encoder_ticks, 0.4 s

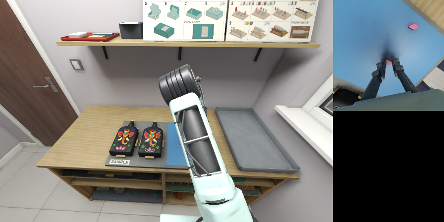R joints -28 50 -37 106 46 41 6, 509 -5 42, 0 0 -100, -67 -74 0, 20. Torso joints 387. Base. Camera 5 139 733, 77 4 -64, 5 -100 0
1730,2613,1624,3256,2566,2510,2117,20,387,0,0,2048

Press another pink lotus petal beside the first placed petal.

1727,2611,1621,3256,2565,2513,2123,10,387,0,0,2048
